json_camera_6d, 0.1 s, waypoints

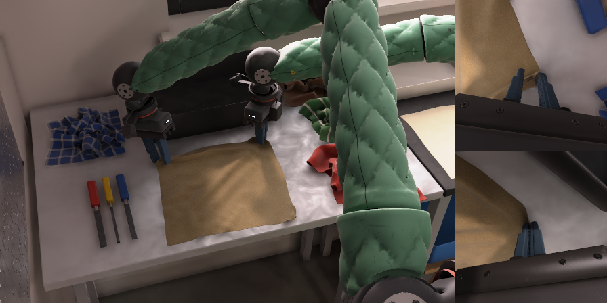R 83 -34 1435, 0 75 66, 47 -58 67, 2. L -160 15 1378, 23 81 54, -85 -11 51, 24. Camera 943, 0 -75 -66
{"right": {"position": [0.083, -0.034, 1.435], "rotation": [-0.884, -0.306, 0.354, 0.468, -0.581, 0.666], "gripper": 0.002}, "left": {"position": [-0.160, 0.015, 1.378], "rotation": [-0.473, 0.581, -0.662, -0.851, -0.106, 0.515], "gripper": 0.024}}

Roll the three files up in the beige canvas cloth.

{"right": {"position": [0.083, -0.034, 1.435], "rotation": [-0.883, -0.307, 0.355, 0.469, -0.581, 0.665], "gripper": 0.001}, "left": {"position": [-0.169, -0.005, 1.361], "rotation": [-0.473, 0.581, -0.662, -0.851, -0.108, 0.513], "gripper": 0.024}}
